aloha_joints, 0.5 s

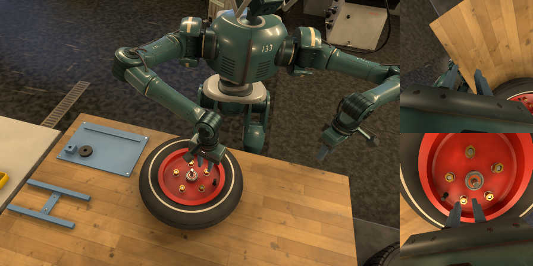R joints 106 31 -112 101 -78 74 91, 455 -114 109, 0 0 -100, -43 -90 0, 26. L joints 101 61 -88 111 -81 98 90, 418 269 195, 0 -1 -100, 63 -78 1, 39. Torso joints 399. Base. Camera 981 -126 894, -65 -2 -76, -8 100 5
[1.754, 1.059, -1.535, 1.935, -1.405, 1.711, 1.573, 0.35, 1.858, 0.533, -1.959, 1.755, -1.362, 1.294, 1.587, 0.24, 0.399, 0.000, 0.000, 0.000]

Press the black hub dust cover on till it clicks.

[1.753, 1.059, -1.536, 1.935, -1.407, 1.710, 1.574, 0.35, 1.977, 0.851, -1.986, 1.889, -1.344, 1.394, 1.683, 0.53, 0.399, 0.000, 0.000, 0.000]
